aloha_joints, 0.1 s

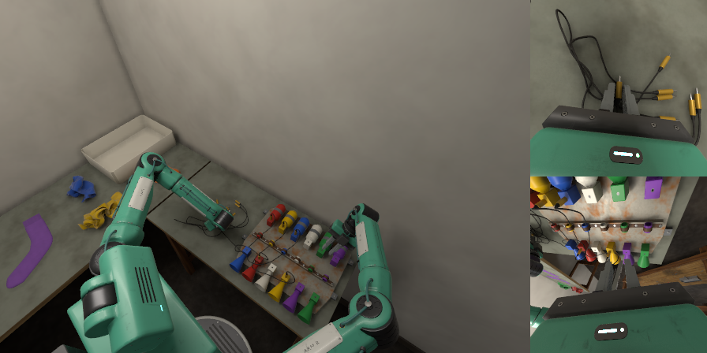R joints 106 21 -124 60 -37 94 15, 660 -169 195, -49 21 -85, 14 -94 -32, 22. L joints 93 47 -127 117 61 -95 -17, 475 370 12, 5 62 -78, 100 -6 1, 15. Torso joints 629. Base. Camera 154 -285 1145, 48 44 -76, 69 -73 1
[1.622, 0.828, -2.220, 2.041, 1.068, -1.652, -0.289, 0.14, 1.845, 0.374, -2.163, 1.050, -0.646, 1.636, 0.259, 0.20, 0.629, 0.000, 0.000, 0.000]

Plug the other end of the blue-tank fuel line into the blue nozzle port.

[1.607, 0.826, -2.224, 2.037, 1.057, -1.645, -0.280, 0.14, 1.844, 0.373, -2.163, 1.048, -0.646, 1.636, 0.259, 0.20, 0.629, 0.000, 0.000, 0.000]
